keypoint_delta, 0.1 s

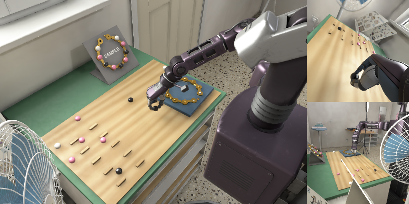R 6 730 687, 0 100 0, -94 0 -34, 8, tips 13 24 104, 13 54 105, 6 37 54, -8 34 49, -18 33 44. Base. Camera 793, 0 71 70, 100 0 0

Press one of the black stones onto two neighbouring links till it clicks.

R529501553493499498509499503t501512497i502489497m500501499r499501498l500501499 B500500500
